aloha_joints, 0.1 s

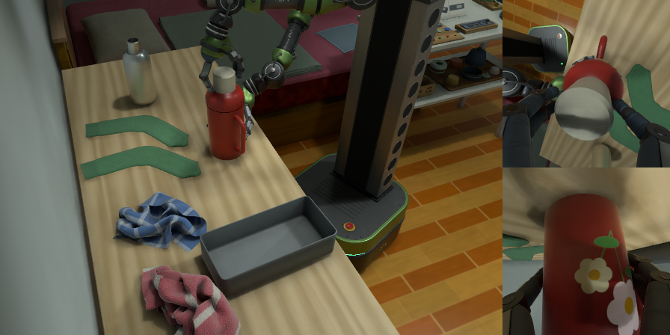R joints -16 1 52 -101 -38 12, 567 -144 81, 82 29 -50, -33 94 0, 106, tips 0 -61 146, 12 62 147, -12 61 147. L joints -38 35 58 -16 -68 -146, 574 -142 263, -20 2 -98, 98 -10 -20, 78, tips 0 48 146, 12 -47 147, -12 -46 147. Torso joints 823. Base. Camera 1314 738 959, -52 -53 -67, -72 69 0
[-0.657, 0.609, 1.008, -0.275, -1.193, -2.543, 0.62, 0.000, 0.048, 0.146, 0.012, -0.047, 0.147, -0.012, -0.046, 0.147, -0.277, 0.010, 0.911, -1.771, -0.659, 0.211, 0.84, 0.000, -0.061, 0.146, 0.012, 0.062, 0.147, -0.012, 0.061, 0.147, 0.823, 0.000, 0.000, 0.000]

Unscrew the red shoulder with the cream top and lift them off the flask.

[-0.645, 0.596, 1.030, -0.130, -1.131, -2.876, 0.62, 0.000, 0.049, 0.146, 0.012, -0.047, 0.147, -0.012, -0.047, 0.147, -0.277, 0.012, 0.906, -1.775, -0.660, 0.218, 0.72, 0.000, -0.017, 0.143, 0.012, 0.025, 0.147, -0.012, 0.027, 0.147, 0.823, 0.000, 0.000, 0.000]
